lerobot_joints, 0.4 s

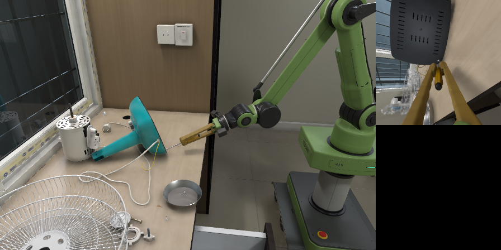R joints 68 29 146 -8 21 -108, 338 -782 53, 29 -89 -36, -53 17 -83, 8. Torso joints 14. Camera 1252 -644 606, -88 -12 -46, -13 99 0
{"j1.pos": 68.5, "j2.pos": 28.6, "j3.pos": 145.8, "j4.pos": -7.9, "j5.pos": 21.2, "j6.pos": -107.5, "grip.pos": 8, "t1.pos": 14.4}

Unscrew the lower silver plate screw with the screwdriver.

{"j1.pos": 68.6, "j2.pos": 29.0, "j3.pos": 146.6, "j4.pos": -6.9, "j5.pos": 20.9, "j6.pos": -63.8, "grip.pos": 0, "t1.pos": 14.4}
